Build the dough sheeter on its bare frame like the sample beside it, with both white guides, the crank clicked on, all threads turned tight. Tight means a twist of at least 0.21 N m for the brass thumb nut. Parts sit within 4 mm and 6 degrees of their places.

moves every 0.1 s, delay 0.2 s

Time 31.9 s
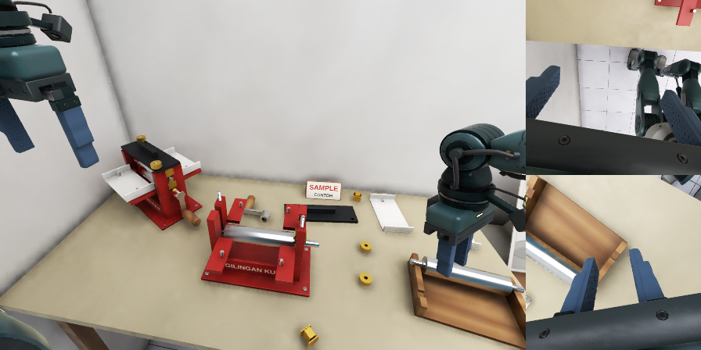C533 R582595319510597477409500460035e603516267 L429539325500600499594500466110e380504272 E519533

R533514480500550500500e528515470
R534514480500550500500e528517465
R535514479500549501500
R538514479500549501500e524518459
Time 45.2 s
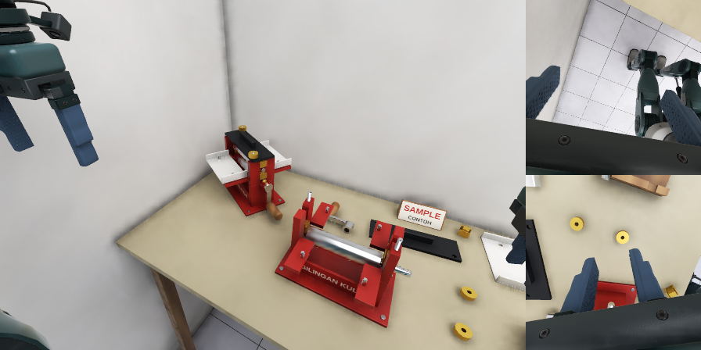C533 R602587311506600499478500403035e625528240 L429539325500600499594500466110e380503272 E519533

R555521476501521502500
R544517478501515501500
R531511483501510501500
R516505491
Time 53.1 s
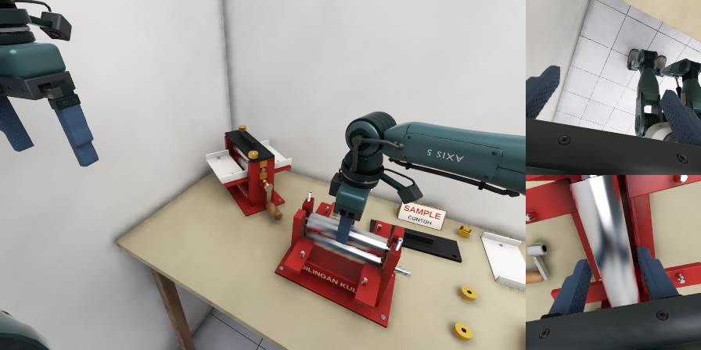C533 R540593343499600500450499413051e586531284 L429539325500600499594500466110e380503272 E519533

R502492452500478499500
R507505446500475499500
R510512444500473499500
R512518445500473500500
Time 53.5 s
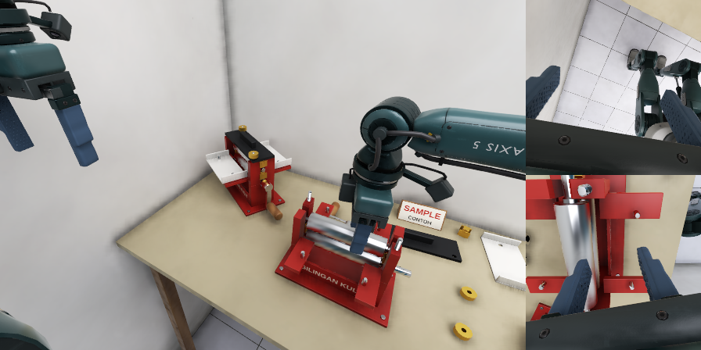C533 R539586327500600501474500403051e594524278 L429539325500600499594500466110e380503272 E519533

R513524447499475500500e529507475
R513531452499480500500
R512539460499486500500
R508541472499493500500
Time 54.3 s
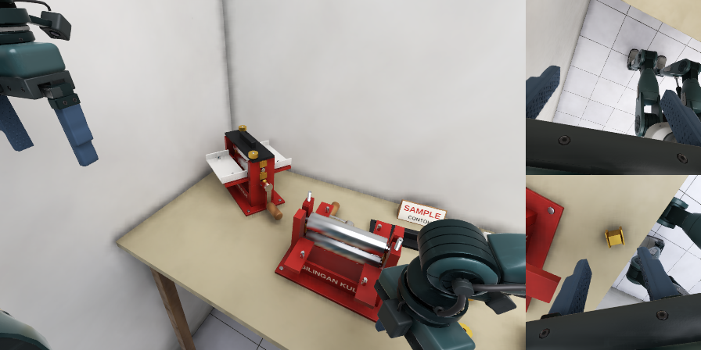C533 R547609294499600500521500402051e613534262 L429539325500600499594500466110e380503272 E519533

hold
hold
R501519500500502499493
R501538500
R501541499499502500500e495519507
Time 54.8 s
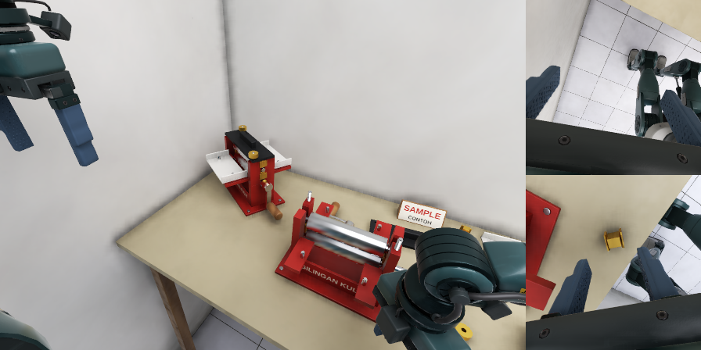C533 R547611294499600501521501402051e613535262 L429539325500600499594500466110e380503272 E519533

R500530500e495514505
R500516499500500500500
hold
hold
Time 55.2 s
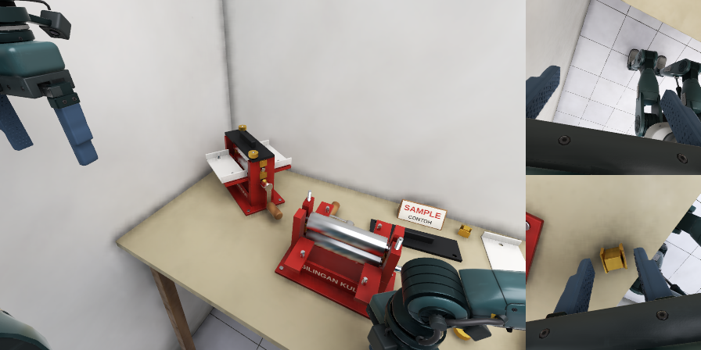C533 R547625294500600500519500402044e611542265 L429538325500600499594500466110e380503272 E519533

hold
R500500501500500500460
R500500501500500500460
R500500500500500500462
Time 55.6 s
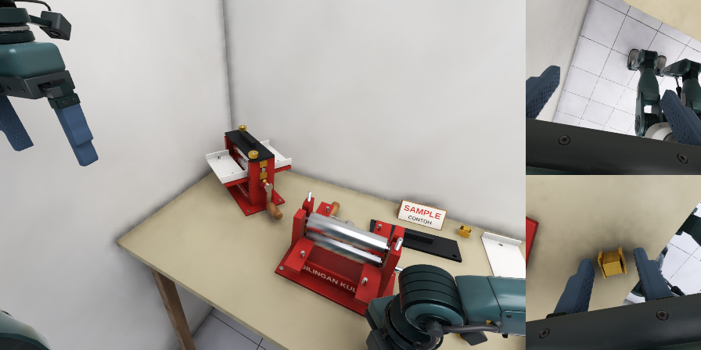C533 R547627294500600500519500402044e611543265 L429539325500600499594500466110e380503272 E519533

hold
hold
hold
R500497500
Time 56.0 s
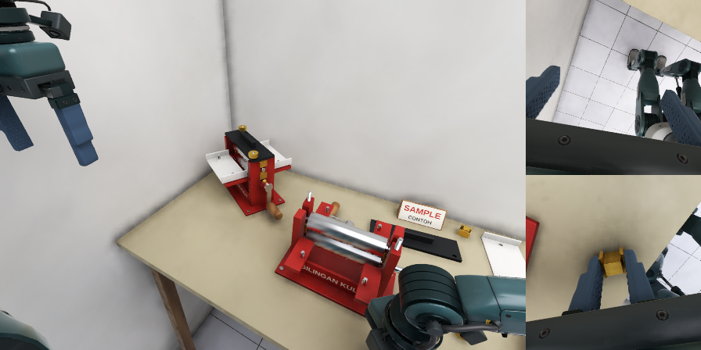C533 R547627294500600500519500402024e611543265 L429539325500600499594500466110e380503272 E519533

R501481501500498500500
R504462503500494500500
R512448510500487500500
R521444517500481500500
R527445525499476500500
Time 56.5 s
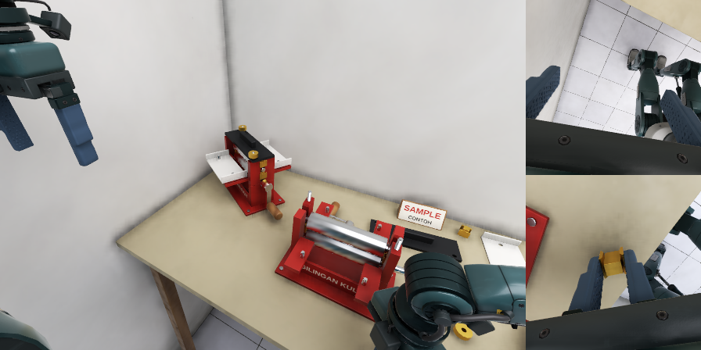C533 R548619294500600500523500403024e613539263 L429539325500600499594500466110e380503272 E519533

R529449530499474500500
R528452537500472500500
R525456542500472500500e493484505
R514463548500473499500e482485519
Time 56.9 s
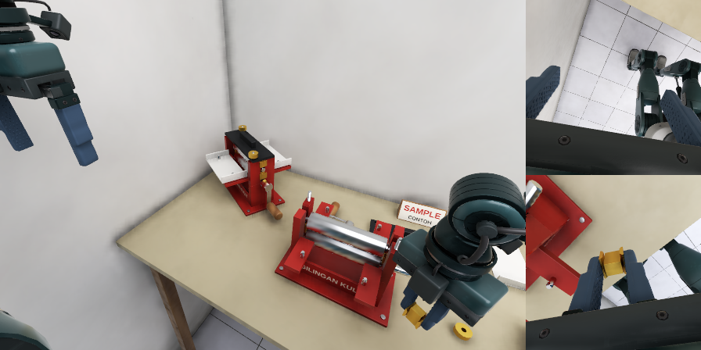C533 R559596304500600500553500415024e616529257 L429539325500600499594500466110e380503272 E519533

R501471552500476499500
R488484543500482499500
R481496529500488500500
R486502514501494500500
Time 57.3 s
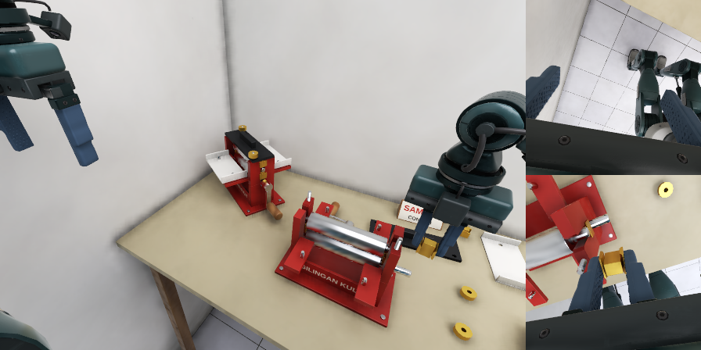C533 R565580324499600499581500441024e610523263 L429539325500600500594500466110e380503272 E519533

hold
R499501500
hold
hold
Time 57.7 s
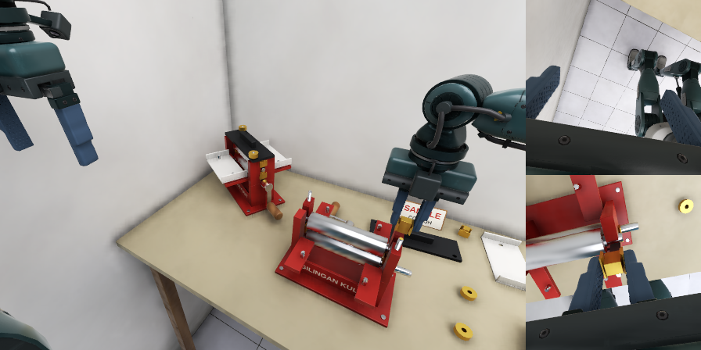C533 R560579332500600500587500450024e604523270 L429539325500600499594500466110e380503272 E519533

R500500500
hold
R501500500
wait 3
R500507499
R499513499
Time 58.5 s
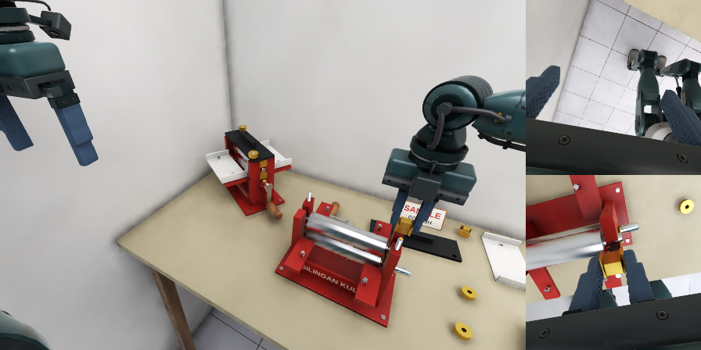C533 R560579332499600500586500450024e604523270 L429539325500600499594500466110e380503272 E519533

R500515500
R500512500
R500511500
R500512500
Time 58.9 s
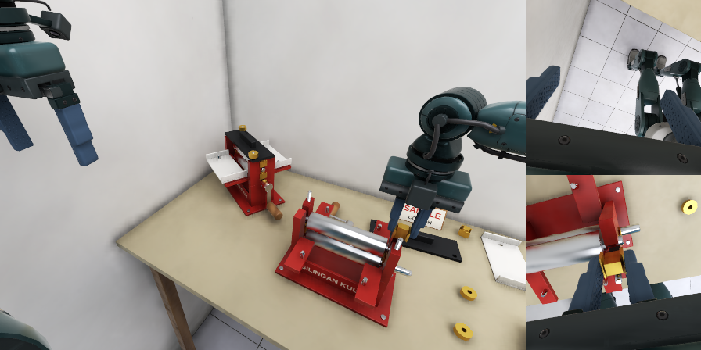C533 R560583332499600500586500450024e604526270 L429539325500600499594500466110e380503272 E519533

R500511500
R500509499
R500508499
R500508499
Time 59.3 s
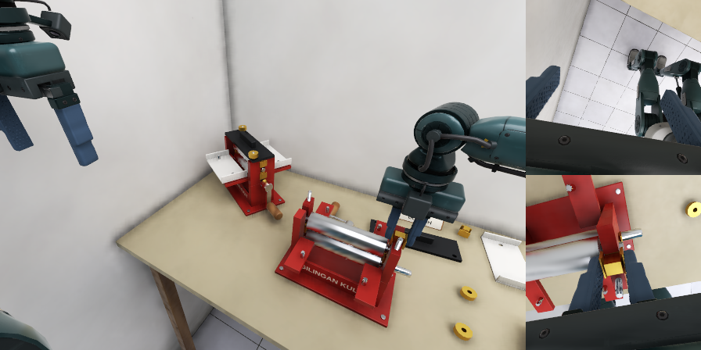C533 R560588332500600500586500450024e604528270 L429539325500600499594500466110e380503272 E519533

hold
R499501500
hold
hold
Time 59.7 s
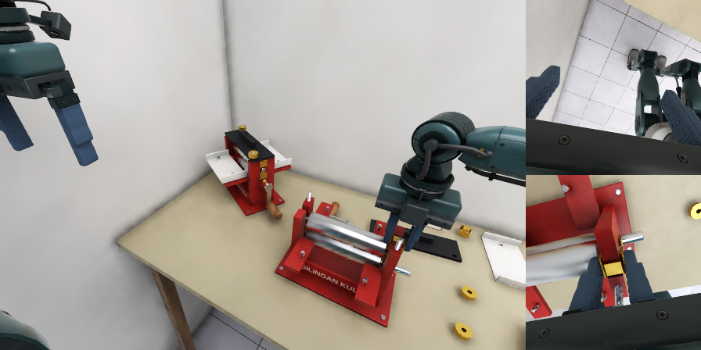C533 R560591332500600500586500450024e604529271 L429539325500600499594500466110e380503272 E519533

R500500499499500500511
hold
R500500500500500500500
hold
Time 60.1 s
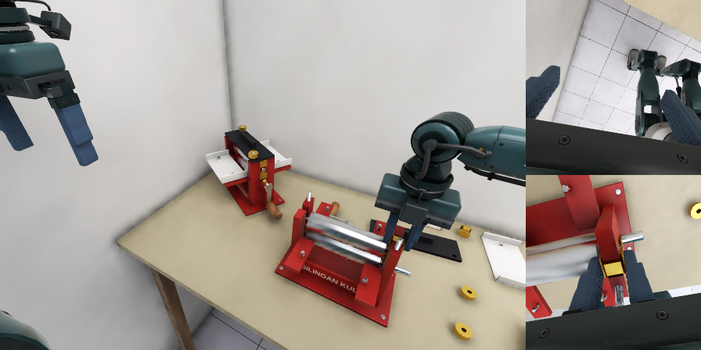C533 R560591332500600499586500450026e604529271 L429539325500600499594500466110e380503272 E519533

R500499500
R500492500
R500483500
R500477500
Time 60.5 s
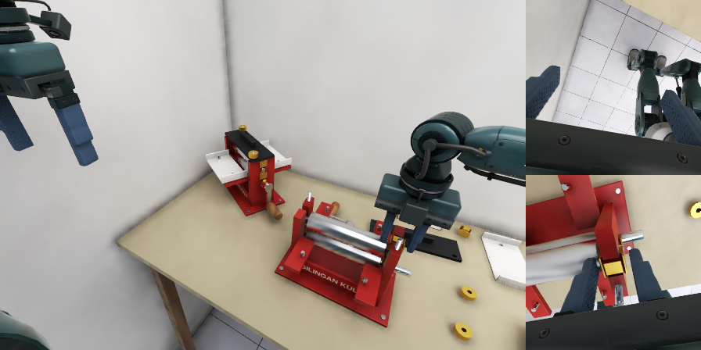C533 R560591331500600499586500450035e604529271 L429539325500600499594500466110e380503272 E519533

R500477500
R500485500
hold
hold
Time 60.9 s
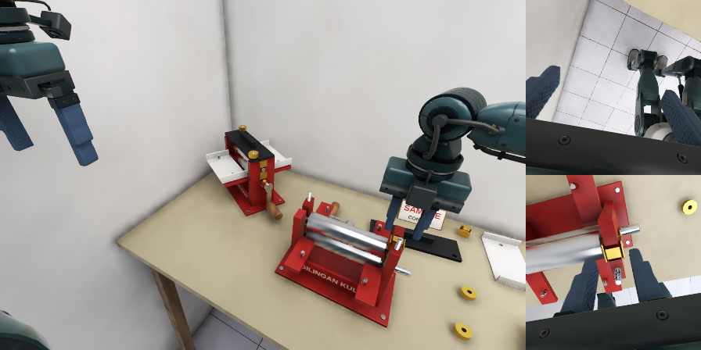C533 R560582332500600500586500450035e604526270 L429539325500600499594500466110e380503272 E519533

hold
B504500503
B515500510
R500500501 B531500521
B546500531
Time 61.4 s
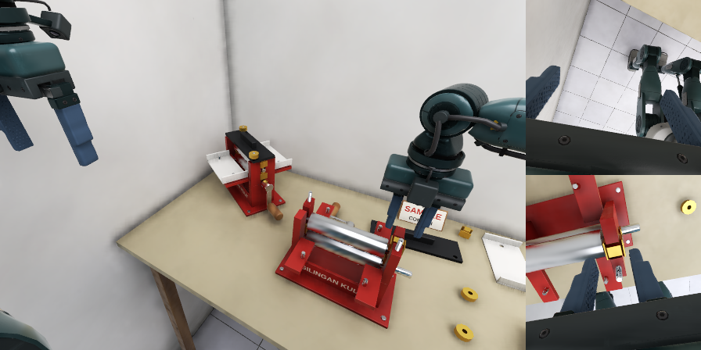C533 R560581332500600500586500450035e604525270 L429538325500600500594500466110e380503272 E519533

B554500537
B556500538
B552501536
B542501529
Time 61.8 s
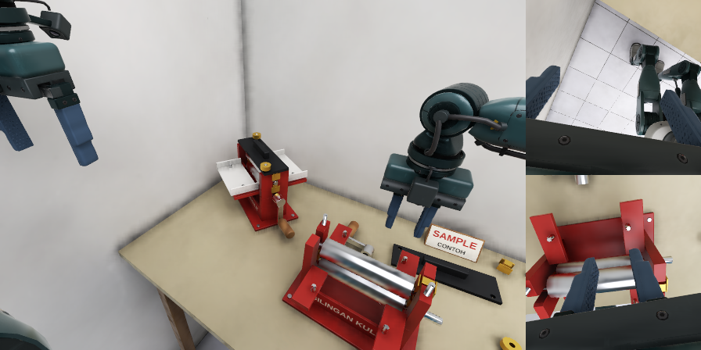C533 R560582331500600499586500450035e603525266 L429539325500600499594500466110e379503270 E519533

B526500519
B510500508
hold
hold
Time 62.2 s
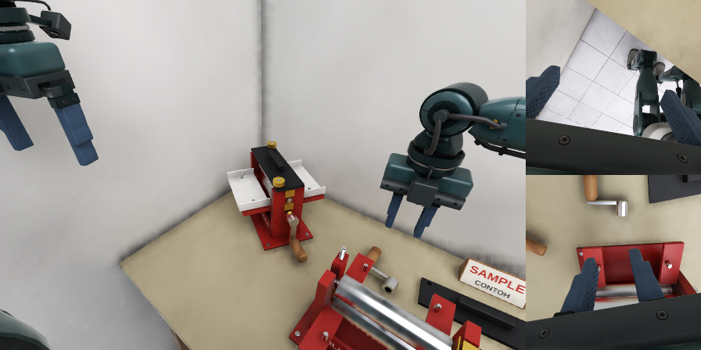C534 R560582331500600499586500450035e604525269 L429539325500600499594500466110e380503271 E519533

hold
hold
hold
hold
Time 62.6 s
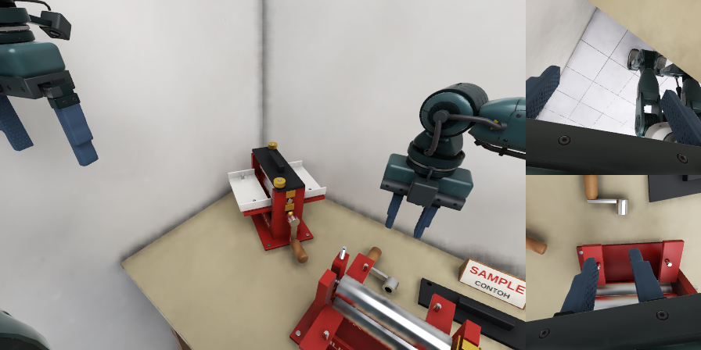C533 R560582331500600499587500450035e604525270 L429539325500600499594500466110e380503272 E519533

E491503
E467511
E433523
E399534
E375543
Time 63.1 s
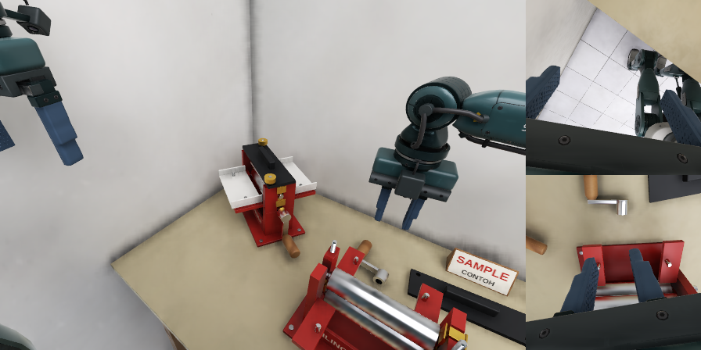C535 R552581336500600499590500456035e601525278 L422538320500600499596500472110e377503264 E516535

E365546
E371544
E392536
E426525
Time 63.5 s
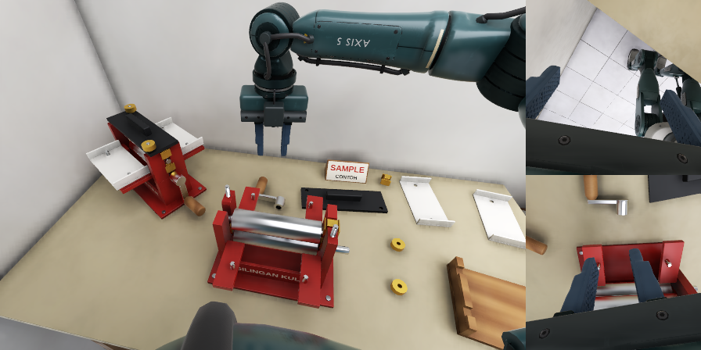C545 R493577351500600499600500505035e564521324 L387535274500600500597500523110e376499203 E486545

hold
hold
hold
hold
